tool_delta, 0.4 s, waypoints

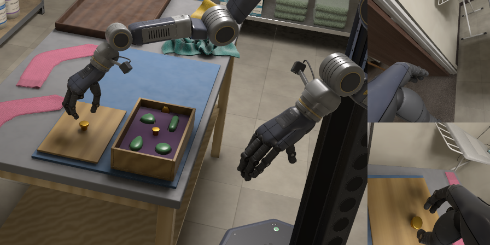R -206 942 1377, 0 100 0, -85 0 -53, 40, tips 15 19 124, 23 74 125, 6 74 125, -10 40 66, -21 39 59. L 238 741 939, 0 100 0, 93 0 37, 96, tips 15 12 123, 21 -106 124, 4 -106 125, -13 -107 122, -28 -104 102. Base. Camera 1025, 5 57 82, 100 -8 0

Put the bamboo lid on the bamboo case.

R500500530500500499499t500502500i500498500m500498500r500500500l500500500 L500500500500500500500 B500500500
